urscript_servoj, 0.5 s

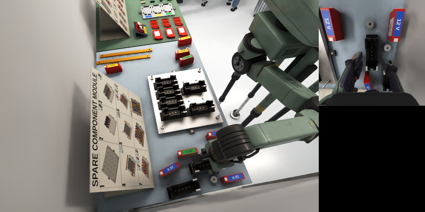R joints -100 105 75 93 74 104 3, 541 399 946, 0 0 -100, -1 100 0, 50. Torso joints 577. Base. Camera 734 491 1596, -8 -48 -87, -98 19 -2
servoj([-1.7535, 1.8284, 1.3038, 1.6260, 1.2859, 1.8137, 0.0470])
rq_move(148)
set_torso([0.577])
set_base([0.000, 0.000, 0.0000])

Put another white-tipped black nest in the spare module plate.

servoj([-1.7624, 1.8079, 1.3256, 1.6547, 1.3078, 1.7865, 0.0378])
